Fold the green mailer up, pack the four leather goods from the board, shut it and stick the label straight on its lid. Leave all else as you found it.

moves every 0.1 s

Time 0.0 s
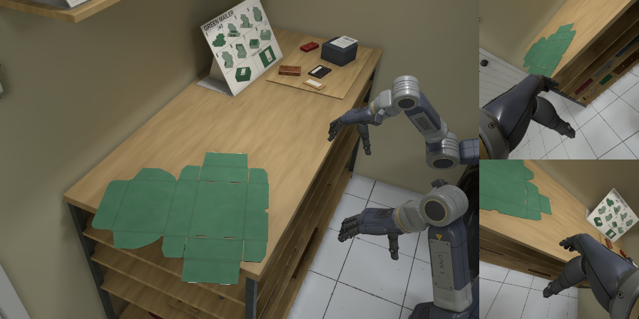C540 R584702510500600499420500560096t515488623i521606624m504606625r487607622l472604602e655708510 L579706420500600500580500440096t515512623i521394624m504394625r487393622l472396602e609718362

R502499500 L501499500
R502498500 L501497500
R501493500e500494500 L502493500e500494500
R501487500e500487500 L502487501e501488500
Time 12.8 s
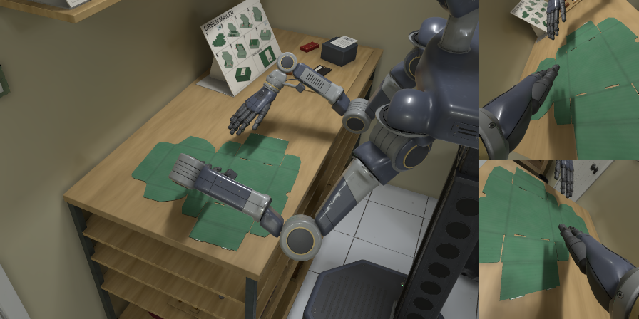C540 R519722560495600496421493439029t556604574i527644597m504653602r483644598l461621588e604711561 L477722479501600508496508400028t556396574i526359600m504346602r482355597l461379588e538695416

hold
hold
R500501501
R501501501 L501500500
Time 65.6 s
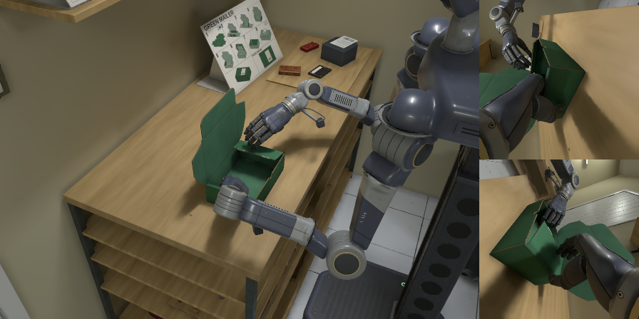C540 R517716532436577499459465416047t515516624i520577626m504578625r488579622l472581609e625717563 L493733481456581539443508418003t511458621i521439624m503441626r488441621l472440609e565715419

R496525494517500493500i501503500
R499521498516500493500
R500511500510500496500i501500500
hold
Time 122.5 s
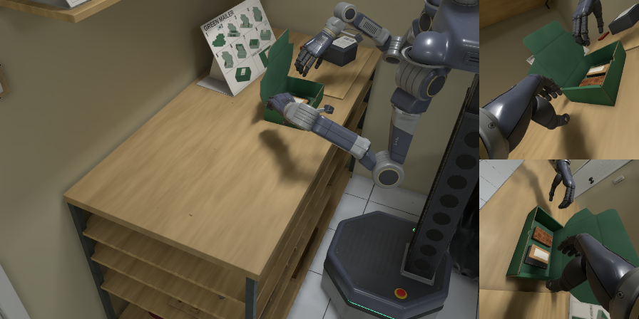C540 R572704635477596513428492431072t515503624i521590626m504590625r487590622l472591609e660700661 L539716570485587548526550417045t515483624i521423625m504423625r487422621l472420609e615722505

R523494558495529498500
R521496559495528498500
R518497560495528499500e521501499
R515498561496528499500e517498502
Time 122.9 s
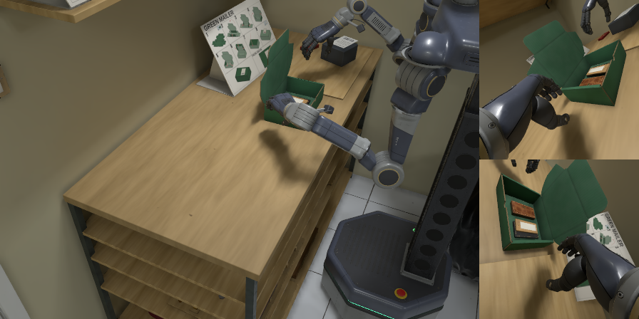C540 R581703661485598513406490468072t515503624i521590626m504590625r487590622l473589609e671703660 L539716570485587548526550417045t515483624i521423625m504423625r487422621l472420609e615722505

R513499562496528499500e511496504
R510500562496528499500e505494505
R508500562496528499500e501492507
R505501562496528499500e497490510
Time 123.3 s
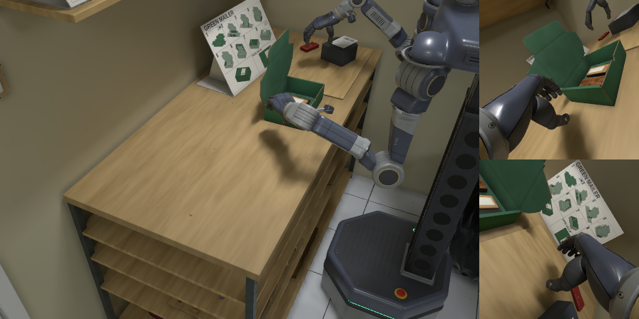C540 R586703688492599511401491510072t515503624i521590626m504590625r487590622l473589609e675700662 L539716570485587548526550417045t515483624i521423625m504423625r487422621l472420609e615722505

R503502562496528499500e493488512
R501503562496528499500e490486513
R499504562496528499500e486484514
R498506562496528499500e483482514
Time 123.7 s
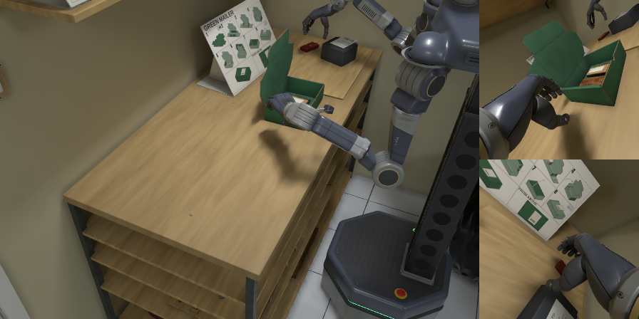C540 R586705716497600505414495551072t515503624i521590626m504590625r487590622l473589609e671694668 L539716570485587548526550417045t515483624i521423625m504423625r487422621l472420609e615722505

R498509561497527499500e480480513
R500514559498521500500e480481511
R501518553499514500500e482483509
R501516532500508500500
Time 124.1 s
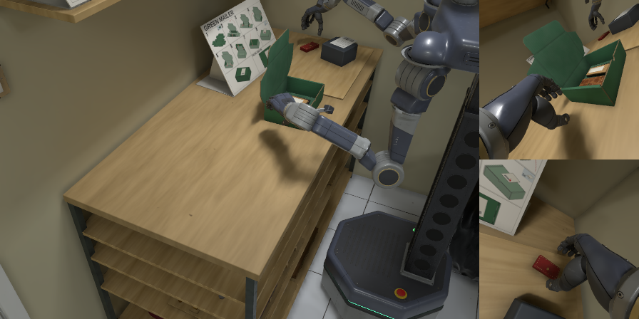C540 R587712740499600500432499573072t515503624i521590626m504590625r487590622l473589609e663685673 L539716570485587548526550417045t515483624i521423625m504423625r487422621l472420609e615722505

R500511510
R500505499
hold
R500500498
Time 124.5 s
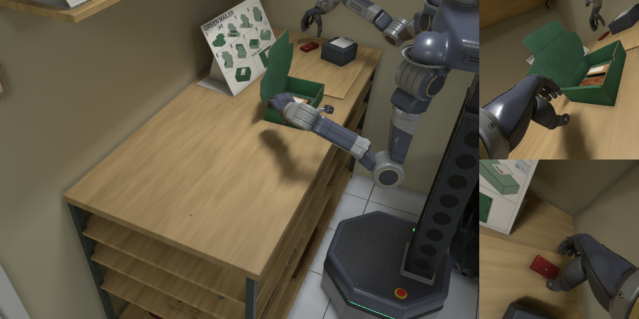C540 R587714741499600501432498574072t515503624i521590626m504590625r487590622l473589609e662686673 L539716570485587548526550417045t515483624i521423625m504423625r487422621l472420609e615722505

R500500499
R500502499t500505500i500496500m500496500r500496500l499498500
R500516499m500495500r500495500l499497500
R500532500500501500500t500505500i500496500m500495500r500495500l499499499
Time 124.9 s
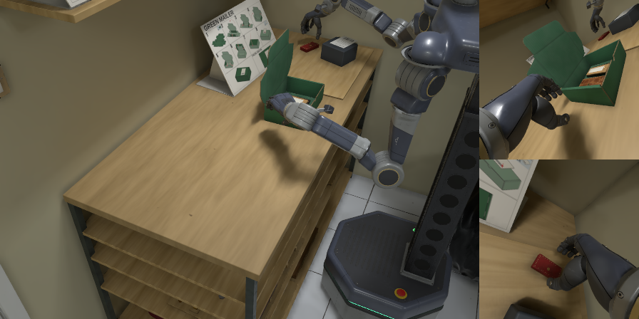C540 R586719741499600501432498574064t515508624i521587626m504586625r487586622l473583611e662687672 L539716570485587548526550417045t515483624i521423625m504423625r487422621l472420609e615722505

R500536501500502500500t500505500i500495500m500495500r500495500l500502499
R500531500t500505500m500495500r500495500l500503498
R500522499501501500500t500505500i500495500m500495500r500495500l499503498
R501515499t500504500i500495500m500495500r500495500l499508498
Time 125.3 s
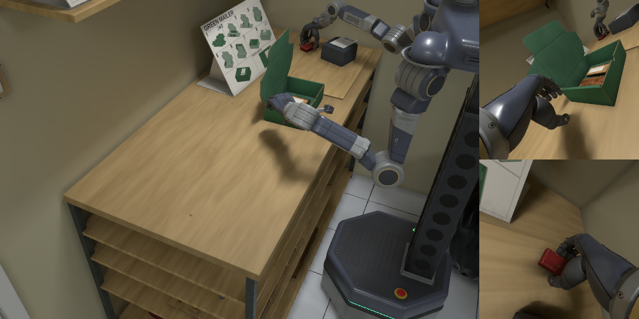C540 R586732742499600502434498575052t515513624i521581626m504580626r487580622l473583611e661691669 L539716570485587548526550417045t515483624i521423625m504423625r487422621l472420609e615722505

R501507499t500504500i500495500m500495500r500495500
Rt500504500i500495500m500495500r500495500
R500499499t500504500i500495500m500495500r500495500
Rt500504500i500495500m500494500r500495500
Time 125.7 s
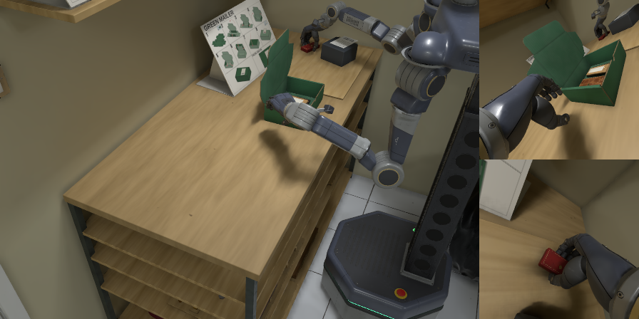C540 R586733742499600502434498575043t515516624i521575626m504574626r487574622l472590609e661692668 L539716570485587548526550417045t515483624i521423625m504423625r487422621l472420609e615722505

Rt500499500i500494500m500499500r500495500
Rt500504499i500498499m500499499r500495500
Rt500512499i500496499m500498499r500499500
Rt501519497i500494499m500496499r500498500
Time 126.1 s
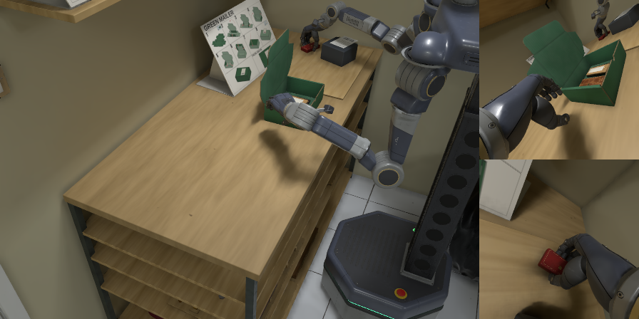C540 R586733742499600502434498575041t515517624i521573625m504573625r487572622l472590609e660692668 L539716570485587548526550417045t515483624i521423625m504423625r487422621l472420609e615722505

Rt501519497i500493499m500496499
Ri500490498m500494498r501497499
Rr501496499
hold
Rm500494499r500497499
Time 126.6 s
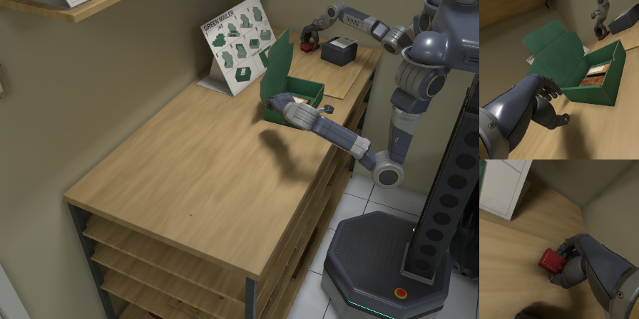C540 R586733742499600502434498575040t516518624i521573625m504572625r487571622l473590609e660692668 L539716570485587548526550417045t515483624i521423625m504423625r487422621l472420609e615722505

hold
R501499498
hold
R500499498
Rt499518496r500498500
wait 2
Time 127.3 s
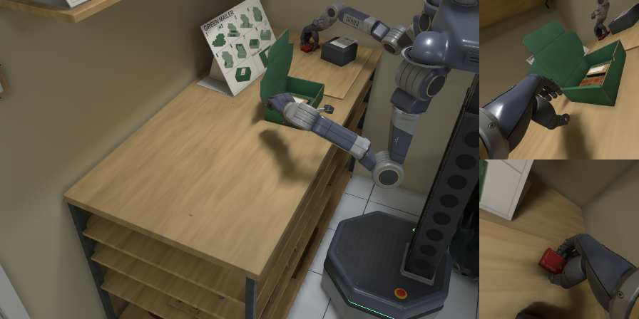C540 R586733742499600502434498575040t516518624i521573625m504572625r487572622l472590609e661692668 L539716570485587548526550417045t515483624i521423625m504423625r487422621l472420609e615722505

R500486498
R499472494e503492506
R494461481
R491459467500499500500
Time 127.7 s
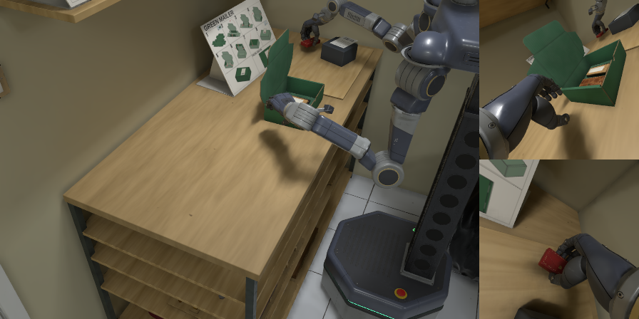C540 R585724738499600502434498575040t515518624i521573625m504572625r487572622l472590609e662690670 L539716570485587548526550417045t515483624i521423625m504423625r487422621l472420609e615722505

R492464457500494500500
R497471453499489500500
R502480451499482500500e513507496
R505485452499475500500
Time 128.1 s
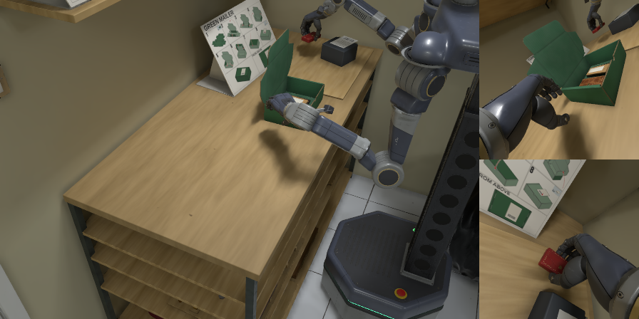C540 R583711719498600502423497564040t515518624i521573625m504572625r487572622l472590609e666693668 L539716570485587548526550417045t515483624i521423625m504423625r487422621l472420609e615722505

R506490452499473499500
R505492452499472499500
R505495451499472500500
R505497451499472500500
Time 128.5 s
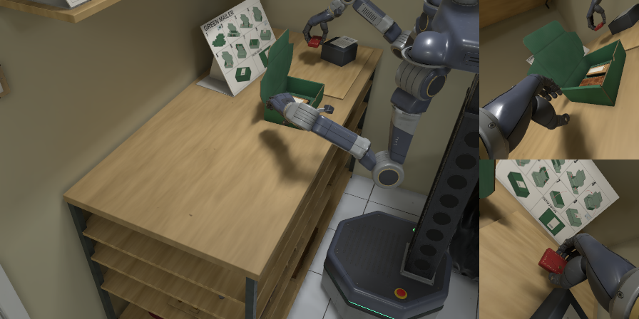C540 R585707701498600501405498533040t515518624i521573625m504572625r487572622l472590609e671697665 L539716570485587548526550417045t515483624i521423625m504423625r487422621l472420609e615722505

R503498450499472500500e505505496
R502498450499472500500
R500500451499473500500
R497501451499473500500
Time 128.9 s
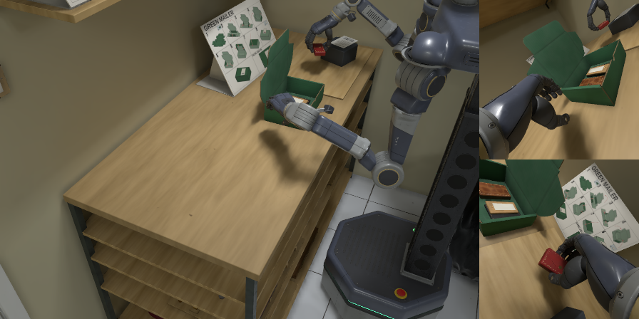C540 R585707677498600500401498487040t515518624i521573625m504572625r487572622l472590609e672699663 L539716570485587548526550417045t515483624i521423625m504423625r487422621l472420609e615722505

R494501451500472500500
R492501451500472500500
R489502452499473499500e483495503
R486502454499473500500e479492505
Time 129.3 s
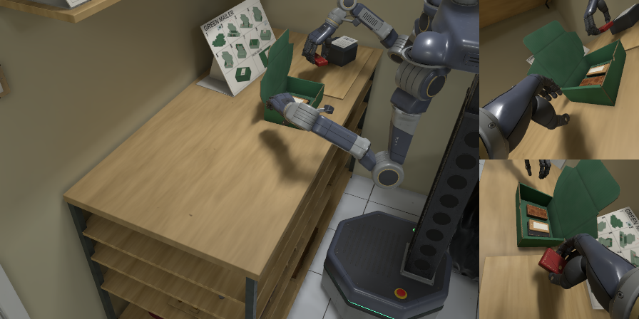C540 R582708659498600500412498452040t515518624i521573625m504572625r487572622l472590609e666699663 L539716570485587548526550417045t515483624i521423625m504423625r487422621l472420609e615722505

R484503455500473500500
R481504456500473500500
R477504458499473500500r501496499
R474505460499475500500
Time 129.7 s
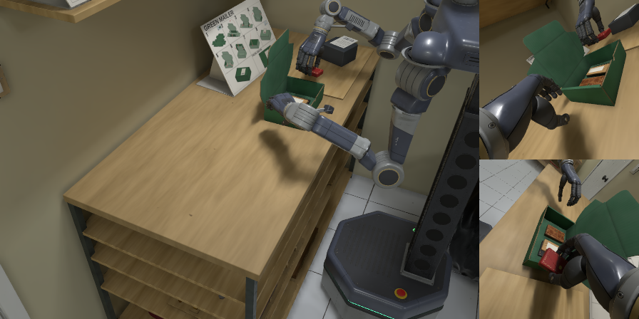C540 R573710637499600498443498418040t515518624i521573625m504572625r487572622l472590609e652695664 L539716570485587548526550417045t515483624i521423625m504423625r487422621l472420609e615722505

R469508460500483500500
R468509462500491501500e465491491
R480506476
R494502492
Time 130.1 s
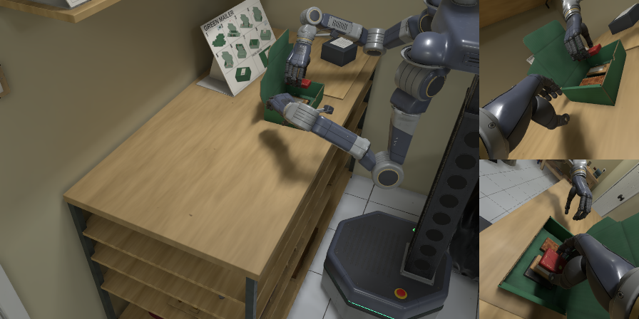C540 R560713623500600498459498409040t515518624i521573625m504572625r488572622l473590609e638691661 L539716570485587548526550417045t515483624i521423625m504423625r487422621l472420609e615722505

hold
hold
hold
R500499500
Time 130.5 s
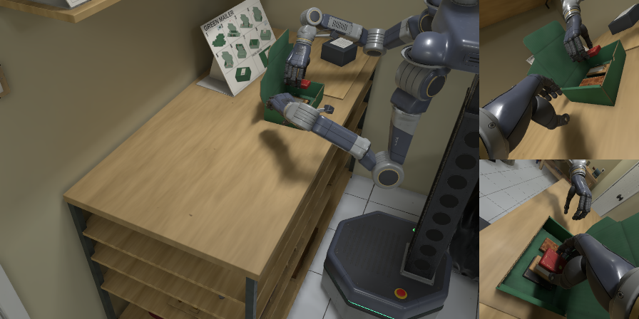C540 R560713623499600498458498409040t515518624i521573625m504572625r488572622l473590609e638691661 L539716570485587548526550417045t515483624i521423625m504423625r487422621l472420609e615722505

R500506499
R500519498
R501529498t498517496m501494498r500497499
R501532498
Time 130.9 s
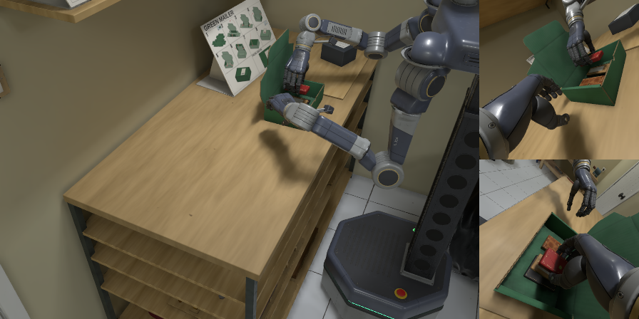C540 R560719622499600498458498409040t515518624i521573625m504572625r488572622l473590609e640695659 L539716570485587548526550417045t515483624i521423625m504423625r487422621l472420609e615722505

R500527498
R501518499t500518497i499492499
R501509500
hold
